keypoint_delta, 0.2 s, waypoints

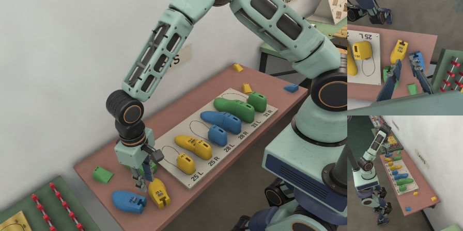R -146 632 462, 0 100 0, -43 0 -90, 28. Base. Camera 724, -6 64 76, 100 10 0

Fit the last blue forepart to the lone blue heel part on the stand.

R475512479496499502501499500 B500500500
